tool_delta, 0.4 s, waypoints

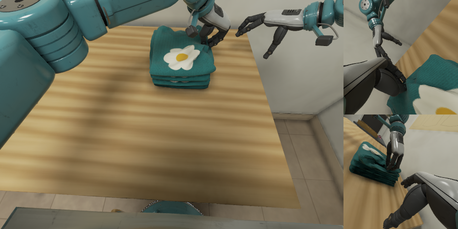R 270 332 467, -29 95 15, -76 -32 57, 96, tips 15 -12 123, 21 106 124, 4 106 125. L 118 324 463, -10 95 30, -97 -3 -23, 8, tips 15 -36 124, 21 -58 126, 4 -58 125. Base. Camera 1220, 0 86 51, 100 0 0

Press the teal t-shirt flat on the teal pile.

R501500499t500500500i500500500m500499500 L497500492500500500511t500506500i500496499m500494500 B499500500
